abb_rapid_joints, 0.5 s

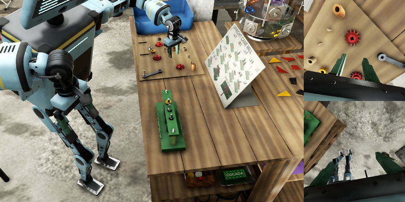R joints 0 136 33 110 132 -81 38, 408 -303 389, 0 0 -100, 0 -100 0, 110. L joints 87 89 -83 105 -97 75 -10, 376 537 99, 2 5 -100, -45 -89 -5, 44. Torso joints 462. Base. Camera 901 -670 1012, -35 61 -71, 88 47 -4
T_ROB_R: MoveAbsJ [0.0,135.7,32.8,110.0,132.0,-80.8,37.7], vmax, fine, tool0;
T_ROB_R: g_MoveTo 110.0;
T_ROB_L: MoveAbsJ [86.9,88.7,-83.0,104.8,-97.5,74.8,-9.5], vmax, fine, tool0;
T_ROB_L: g_MoveTo 43.7;
Set_torso [461.7];
Set_base [0.0,0.0,0.0];

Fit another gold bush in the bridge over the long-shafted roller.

T_ROB_L: MoveAbsJ [81.0,93.7,-85.0,87.3,-87.8,66.1,-12.5], vmax, fine, tool0;
Set_base [0.1,0.0,0.0];
